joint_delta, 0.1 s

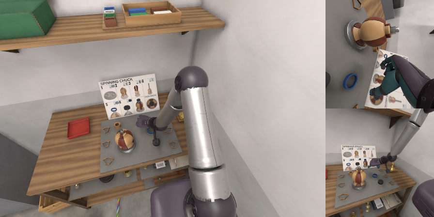R joints -4 56 15 108 -29 -31 -57, 571 202 141, 62 -10 -78, 15 99 0, 55, tips 15 -1 125, 15 95 126, 6 44 74, -10 40 66, -22 39 60. Torso joints 879. Camera 21 146 912, 65 -7 -75, -11 -99 0

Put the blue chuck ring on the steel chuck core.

R508591471448507456490501t500499500i500500500m500500500r500500500l500500500
